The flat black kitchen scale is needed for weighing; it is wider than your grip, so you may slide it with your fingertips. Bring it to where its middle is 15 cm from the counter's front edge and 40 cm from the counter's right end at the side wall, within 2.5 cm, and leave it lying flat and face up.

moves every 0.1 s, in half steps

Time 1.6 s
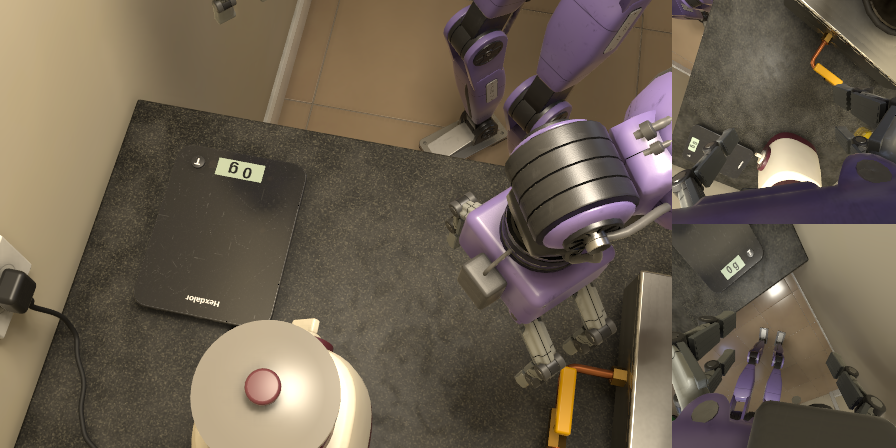C566 R463682406500600500445500584128e468630490 L536682308500600500555500416128e614625340

L500500500500500500460
L491502505499506503460
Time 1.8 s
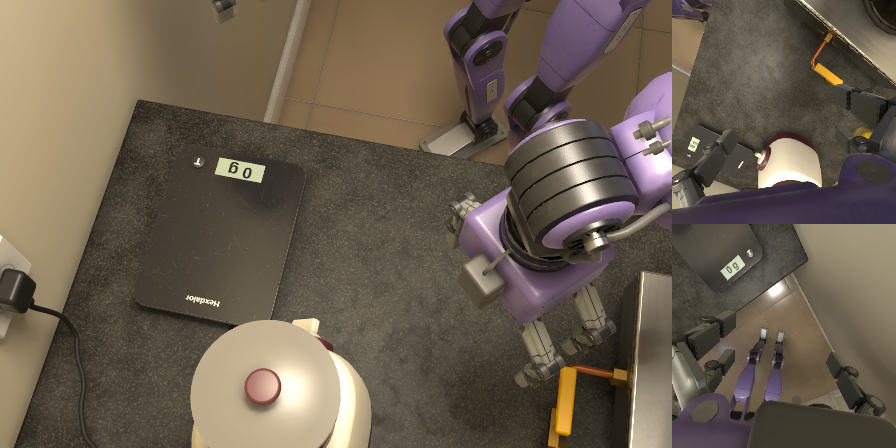C566 R463682407500600500445500584128e468630490 L536682308500600500555500416128e614625340

L477504512498516505460
L456508524499528510460
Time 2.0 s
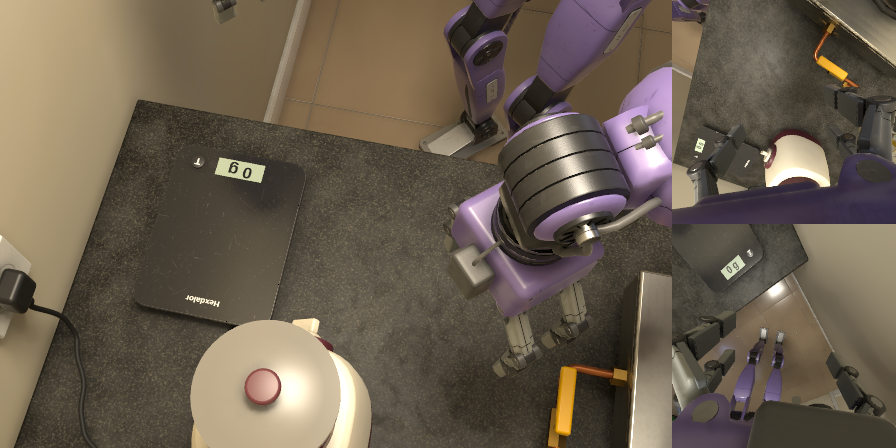C566 R463682406500600500445500584128e468630490 L533683310497600500548501412103e614626340

L439512534496540514460
L428516539494546515460
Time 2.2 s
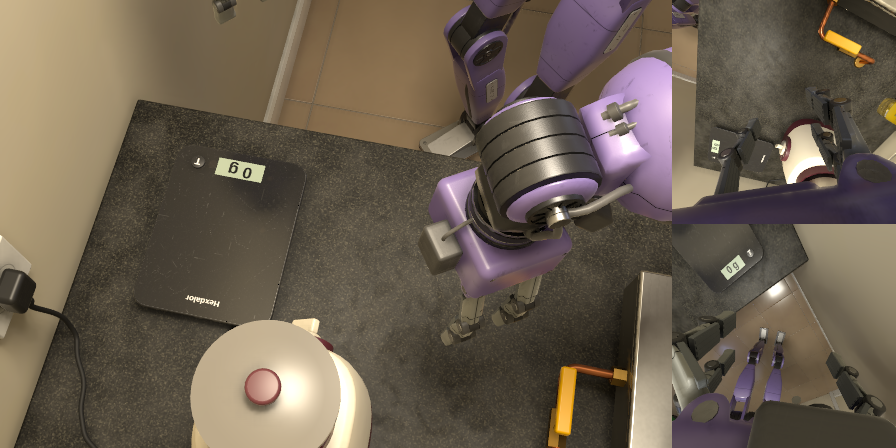C566 R463682406500600500445500584128e468630490 L526684314492600499533502405068e612627340

L424516540493548517460
L424516540492550518460
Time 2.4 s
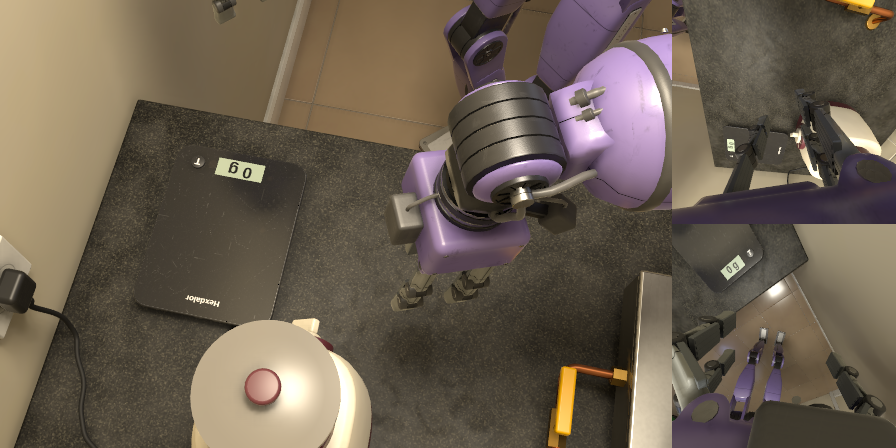C566 R463682406500600500445500584128e468630490 L517686318485599498514501401033e608630341

L426518540489550517460
L425520539488550516477
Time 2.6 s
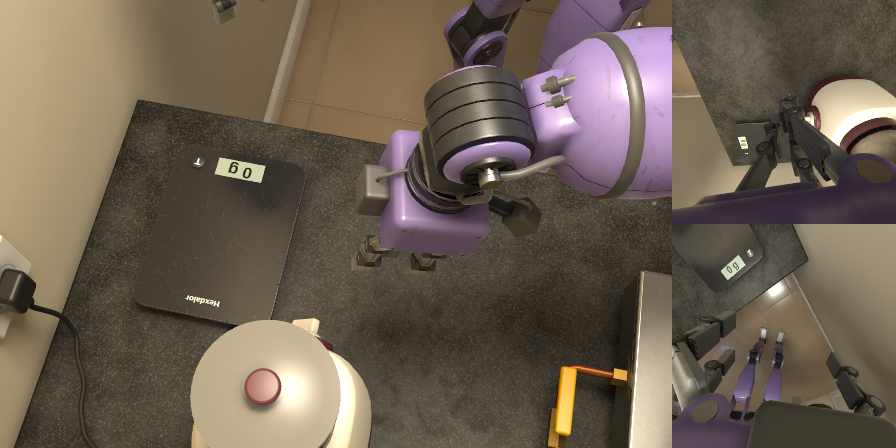C566 R463682406500600500445500584128e468630490 L509688323479598498495496400000e605633342

L424520540486550517500
L424520540485548518500
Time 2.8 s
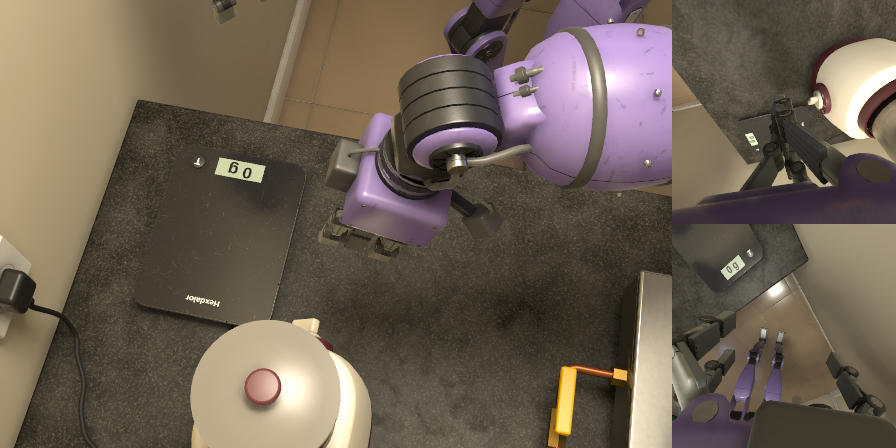C566 R463682406500600500445500584128e468630490 L501690327472596497477491403000e601635342

L425522539484548516500
L426522536482548517500
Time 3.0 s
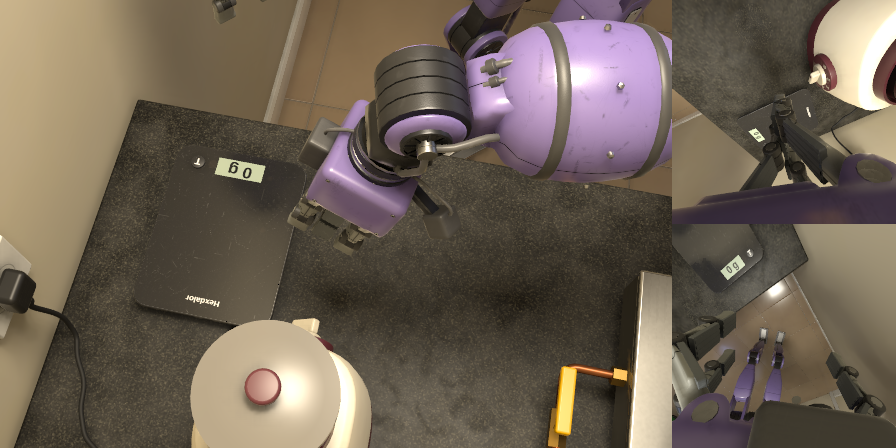C566 R463682406500600500445500584128e468630490 L492693331466594497460483410000e598638344

L426524536482548517500
L426528536479548516500
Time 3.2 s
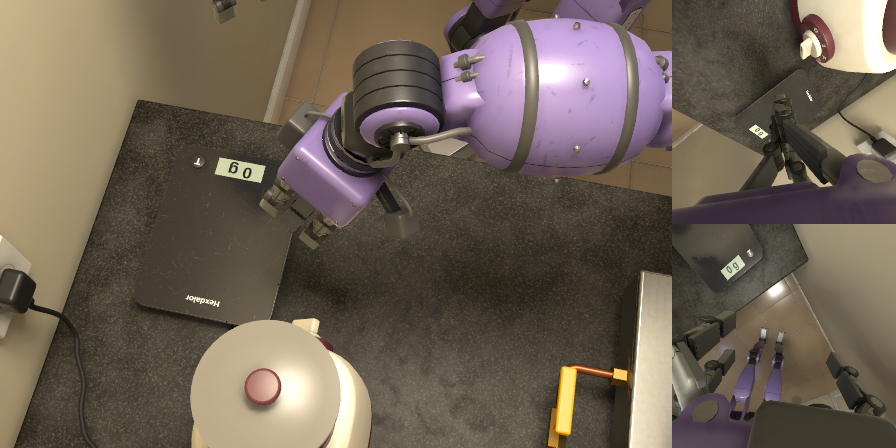C566 R463682406500600500445500584128e468630490 L484696335460592497446474420000e594641345

L425530534476546515500e461538524
L425532534476546515500e458540528
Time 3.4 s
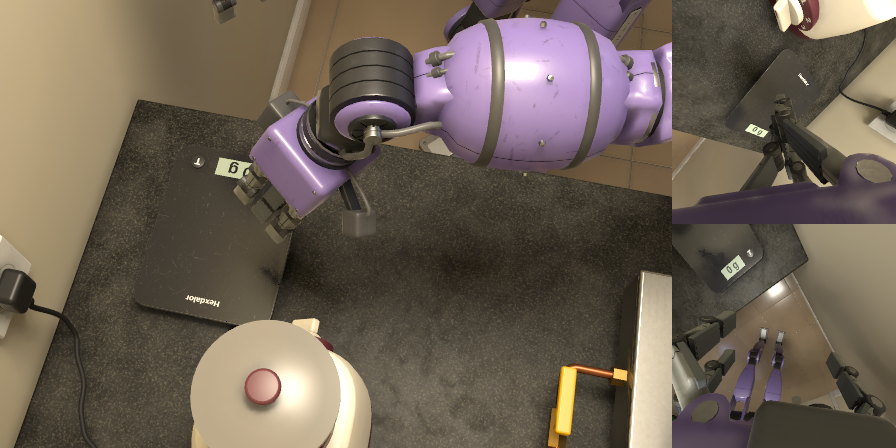C566 R463682406500600500445500584128e468630490 L476699339455589497434464434000e589645348

L424534532476546515500e459532525
L425536530475544516500e457538530
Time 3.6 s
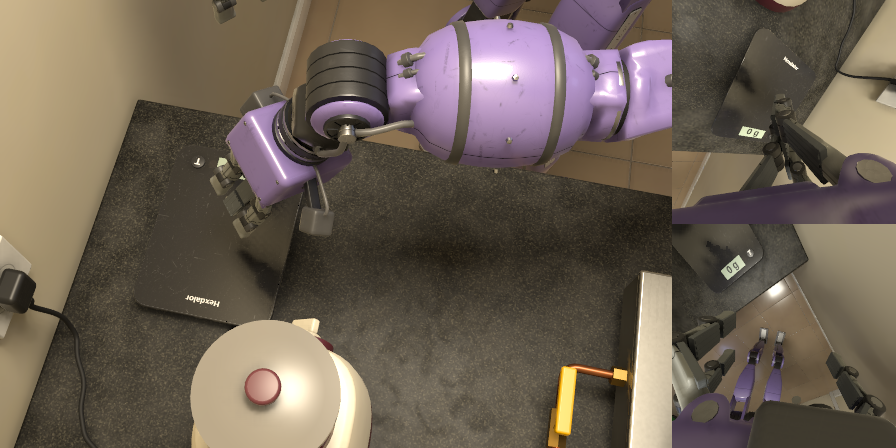C566 R463682406500600500445500583128e468630490 L467703342449586497426455450000e584648350

L425538530472544515500e457544537
L426542527472544515500e455538538
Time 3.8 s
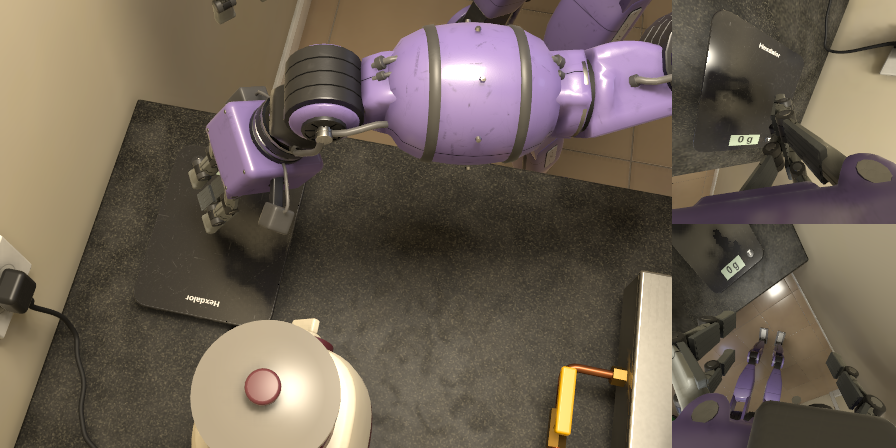C566 R463682406500600500445500584128e468630490 L459707346444583498422446468000e579653354

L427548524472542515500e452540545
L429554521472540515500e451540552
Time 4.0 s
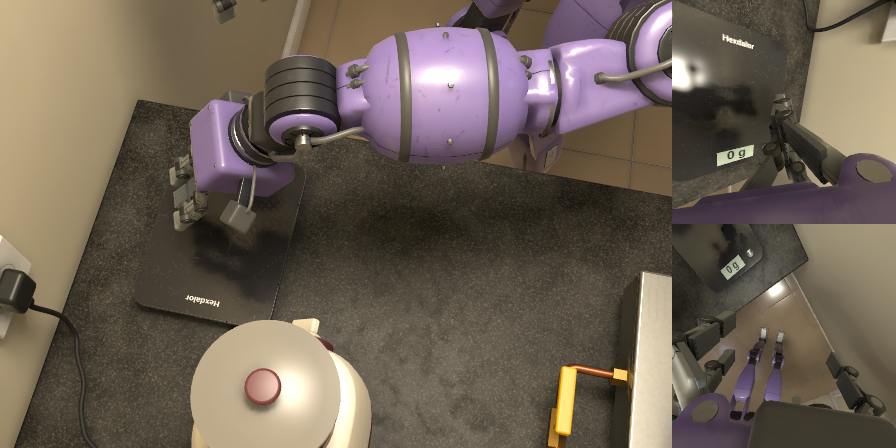C566 R463682407500600500445500584128e468630490 L451712349440580499421440487000e573657359

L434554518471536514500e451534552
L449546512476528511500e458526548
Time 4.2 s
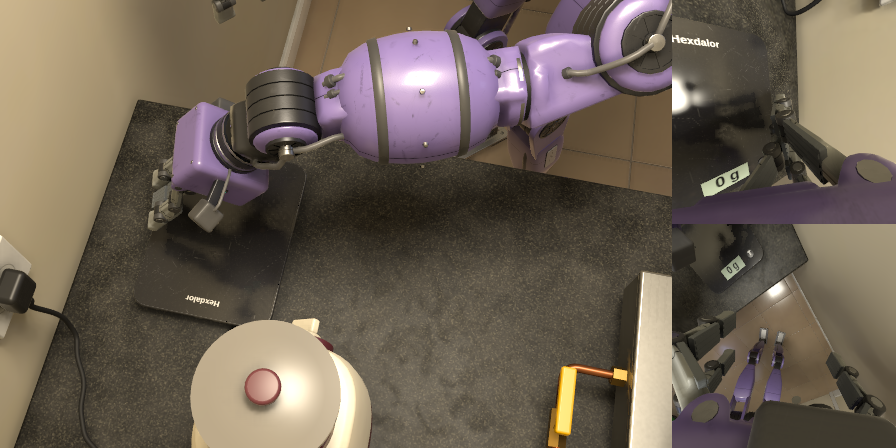C566 R463682406500600500445500584128e468630490 L444718350436577499423436504000e567660365

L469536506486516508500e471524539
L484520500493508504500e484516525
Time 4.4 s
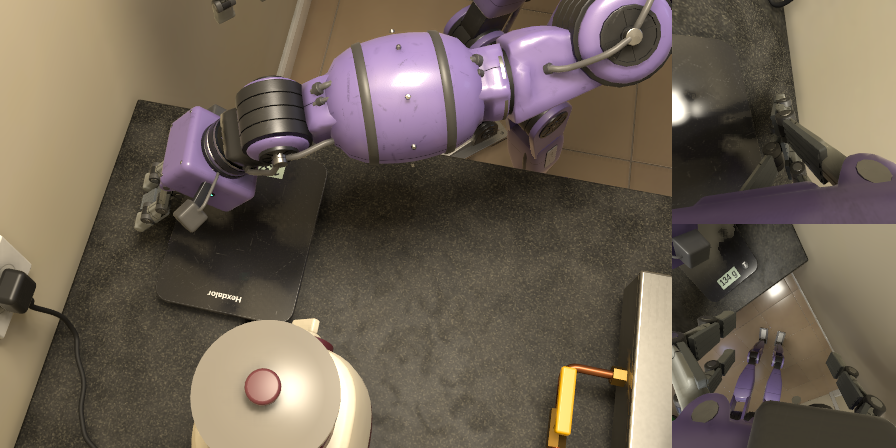C566 R463682406500600500445500584128e468630490 L441721351434575499425434511000e564662369

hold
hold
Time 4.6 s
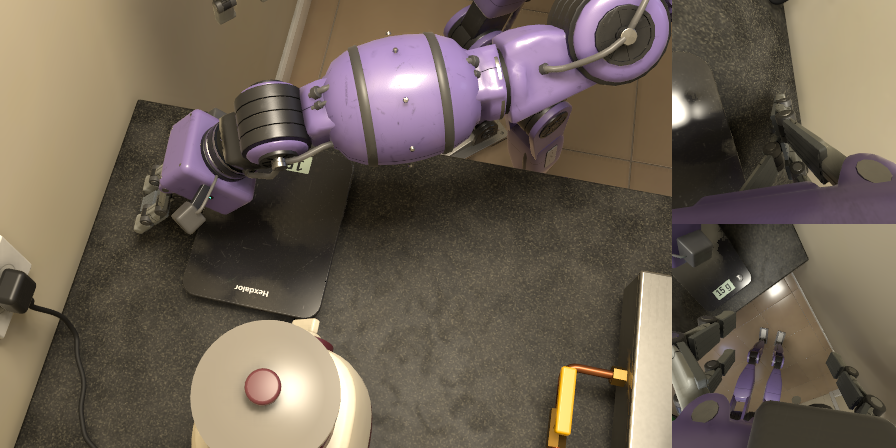C566 R463682406500600500445500584128e468630490 L441722351434575499425435512000e563663371

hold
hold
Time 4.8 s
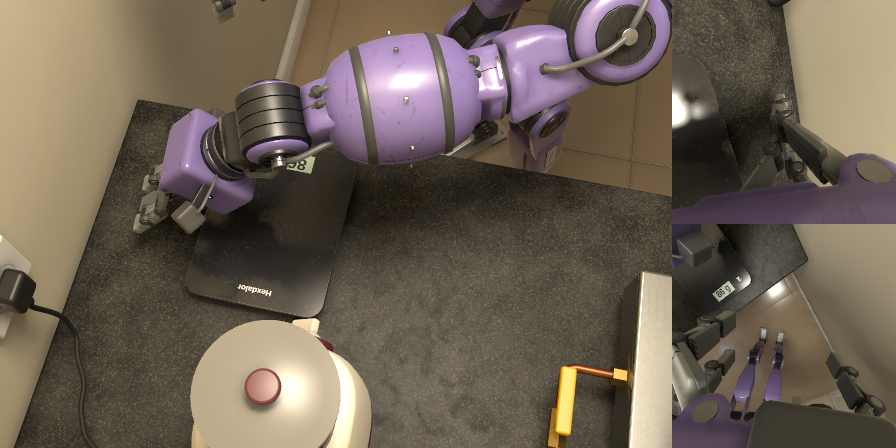C566 R463682406500600500445500584128e468630490 L441721351434575499425434511000e563663370

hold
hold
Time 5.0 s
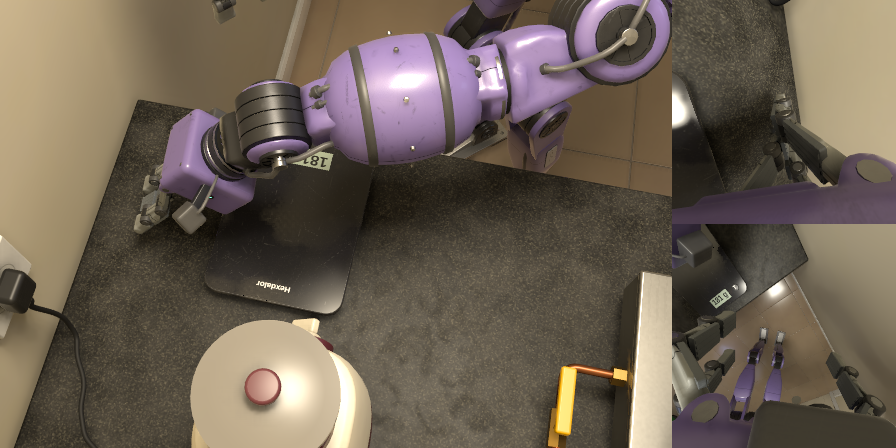C566 R463682407500600500445500584128e468630490 L441722351434575499425435511000e563663371

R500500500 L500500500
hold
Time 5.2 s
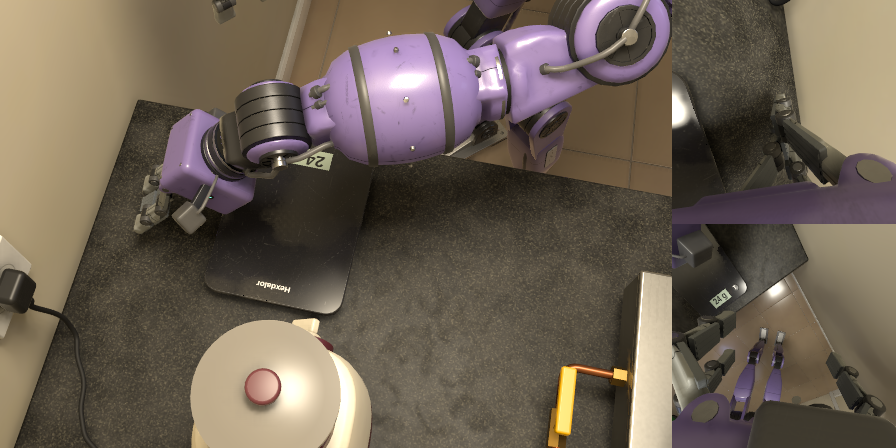C566 R463682406500600500445500584128e468630490 L441722351434575499425435511000e563663371

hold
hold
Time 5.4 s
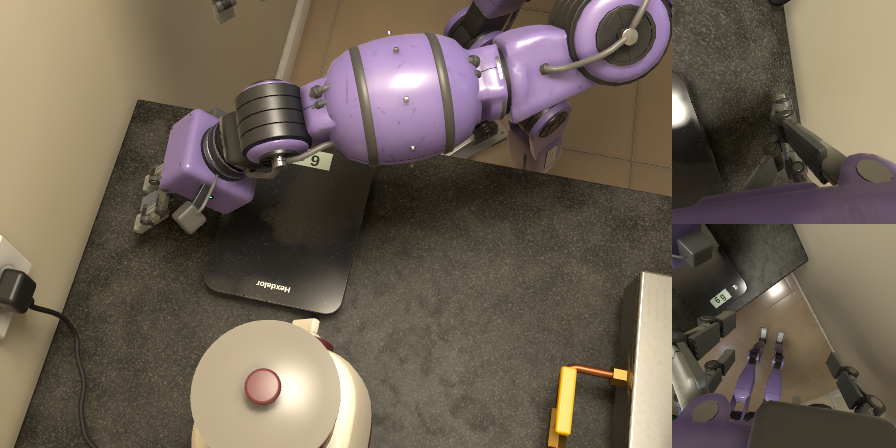C566 R463682407500600500445500584128e468630490 L441722351434575499425435511000e563663371

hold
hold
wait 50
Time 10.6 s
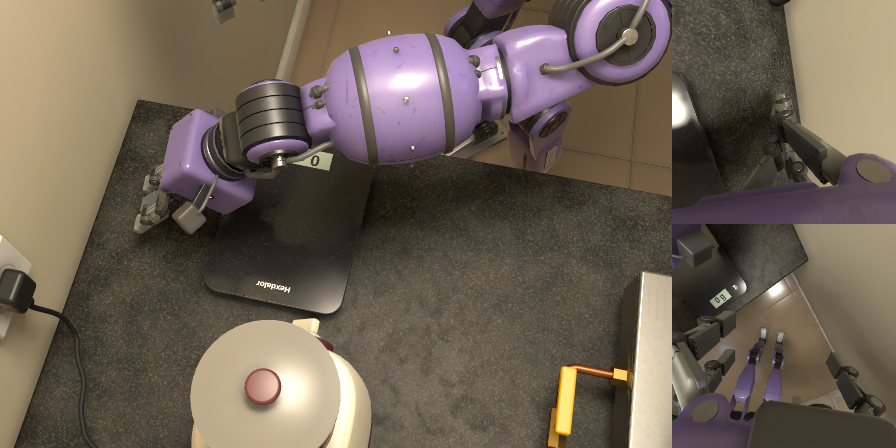C566 R463682407500600500445500584128e468630490 L441722351434575499425435511000e563663370

L513504502499502494500
L528510505499506485500
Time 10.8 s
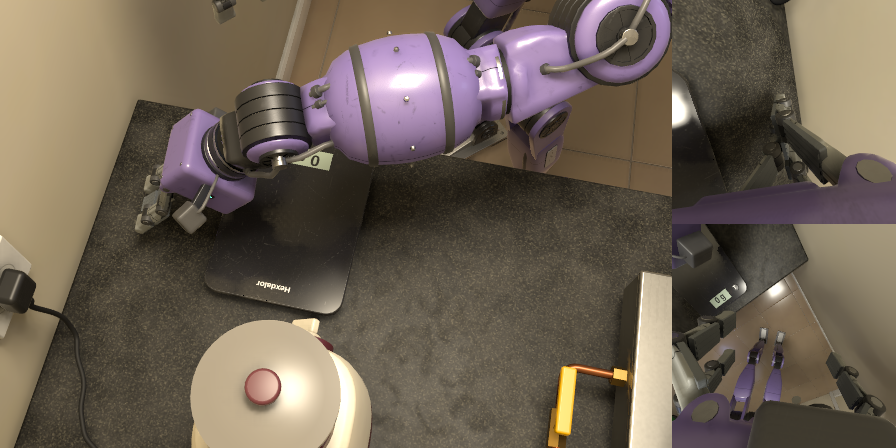C566 R463682407500600500445500584128e468630490 L442722351435576499424436512000e563663370

L541514505499508478500e504498495
L547516506502510474500e501500502
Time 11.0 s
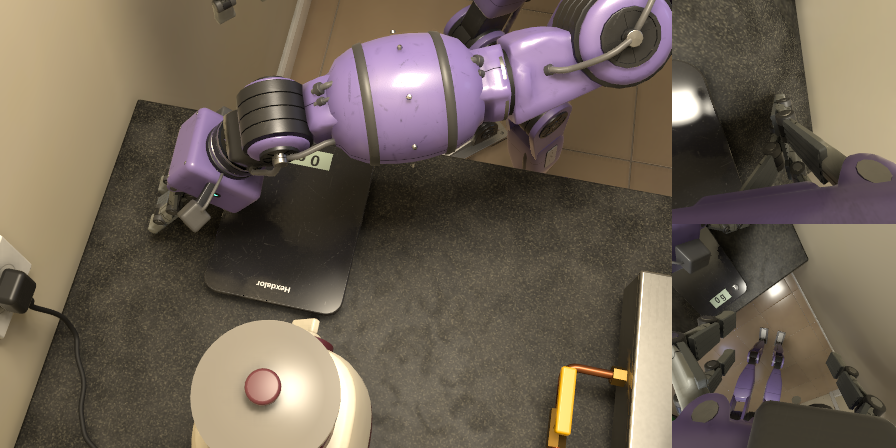C566 R463682407500600500445500584128e468630490 L446723352442581501420442514000e564663369

L550518509501512472500e497496499
L550518509501514472500e497496499
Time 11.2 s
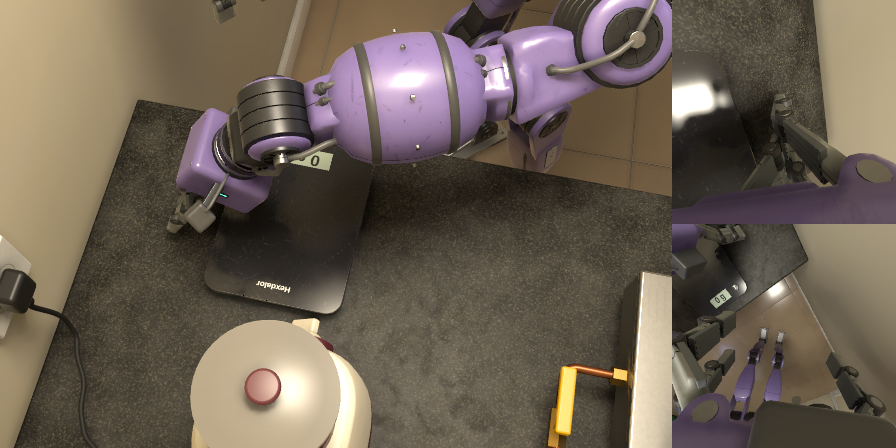C566 R463682407500600500445500584128e468630490 L452725353450587504415451518000e564663369

L549514505501512477500e499502503
L544512501501510481500e504504500
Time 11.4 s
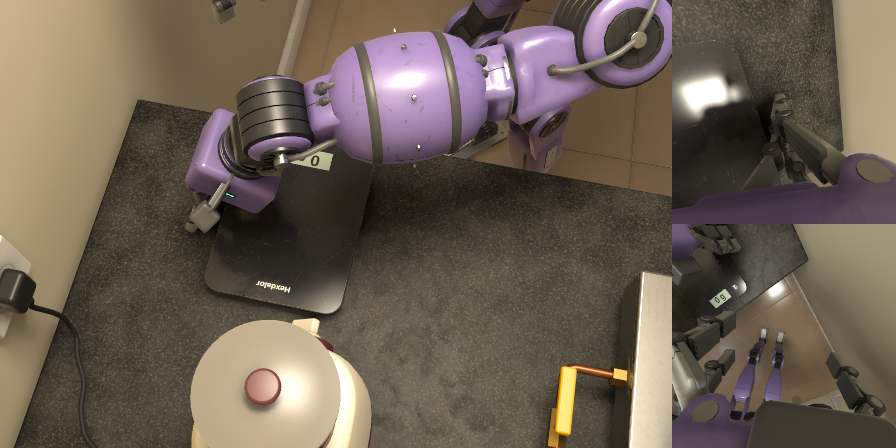C566 R463682407500600500445500584128e468630490 L457727353459591506412458522000e564663370

L539506497500504488500
L539504492501500493500
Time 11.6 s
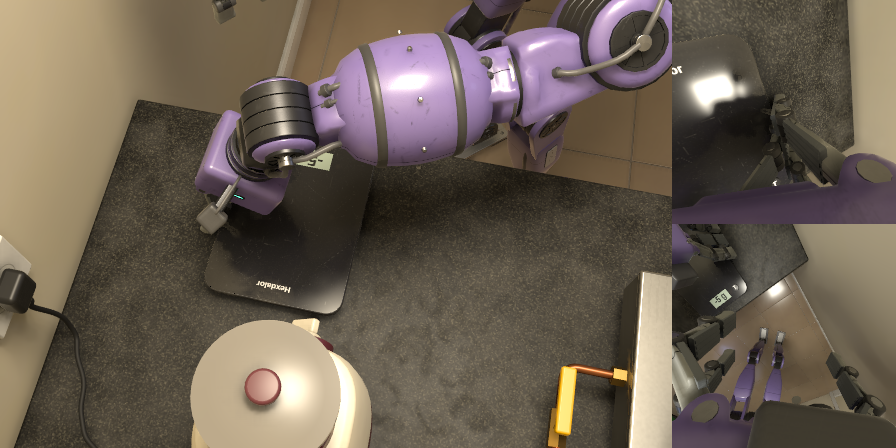C566 R463682406500600500445500583128e468630490 L460727353462592507411462524000e566664369

L548502483501498490500
L555502479499496487500
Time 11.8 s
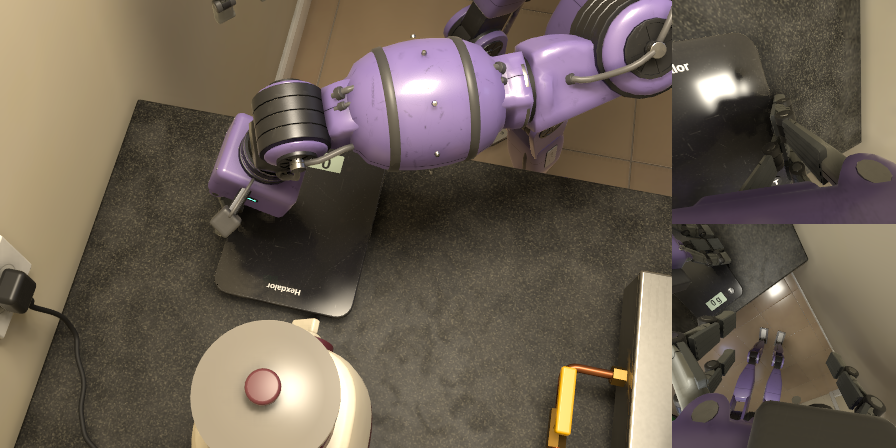C566 R463682407500600500445500584128e468630490 L466727352465594507409465523000e569664367

L566504475498498483500
L580508475497500481500
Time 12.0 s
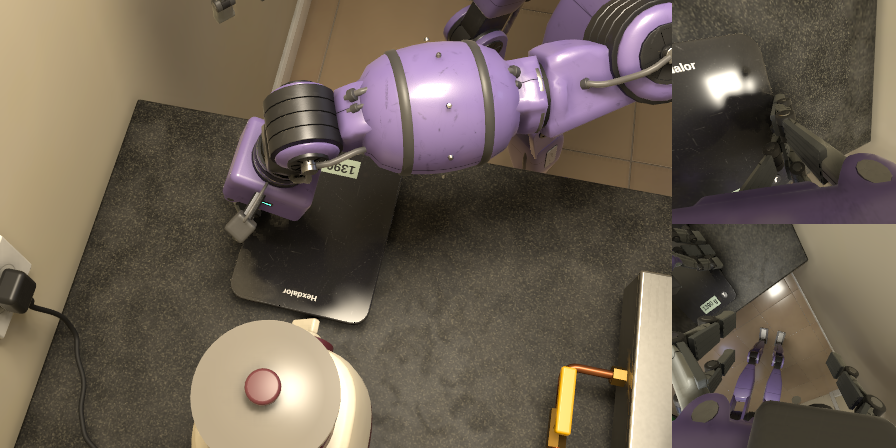C566 R463682407500600500445500584128e468630490 L472727350470595506407470523000e572664365

L585508472497498481500
L585508472496498480500
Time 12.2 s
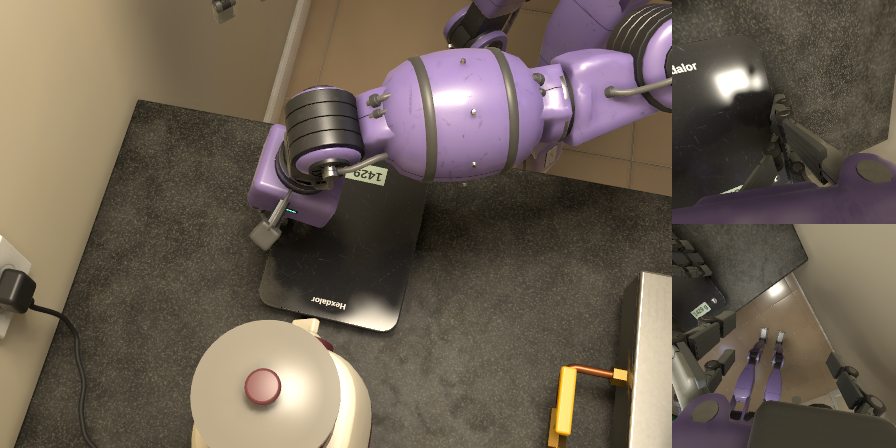C566 R463682407500600500445500584128e468630490 L481727347476597505406475522000e578664362

L579506473497498481500
L572508474497498481500
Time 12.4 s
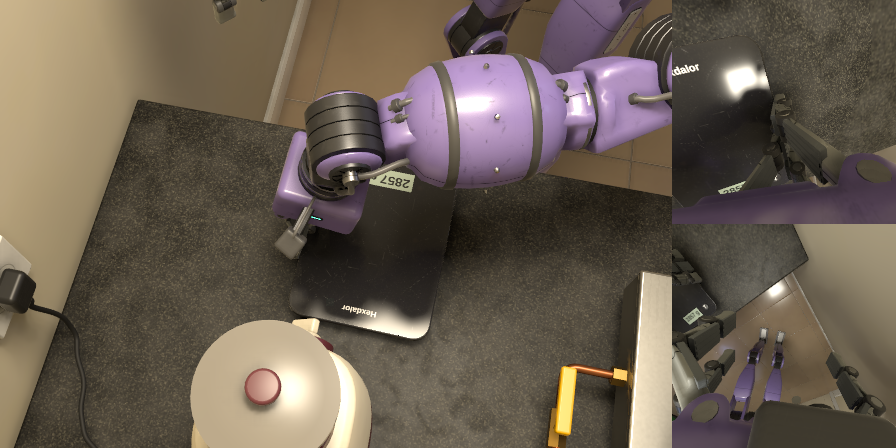C566 R463682407500600500445500584128e468630490 L489727345481598504404481522000e583663360

L557508480499498485500
L536508487500498491500
